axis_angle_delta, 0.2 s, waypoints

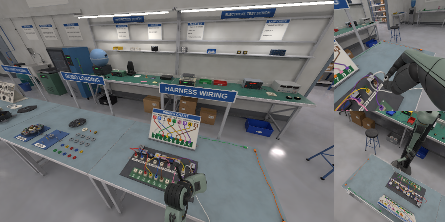R 502 45 1021, 56 32 -77, 43 -90 -6, 2, tips 19 41 148, 21 70 150, 8 54 75, -13 52 67. Base. Head 22 32. Camera 113 34 1675, 78 32 -53, 38 -93 0

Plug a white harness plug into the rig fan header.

position: -0.9 5.1 -0.8; rotation: 0.25 -0.11 0.96 2.6; gripper: 0.0; thumb: 0.3 1.9 -0.6; index: 0.3 -1.8 -0.7; middle: 0.0 0.0 0.0; ring: 0.0 -0.1 0.1
head: -0.1 0.0
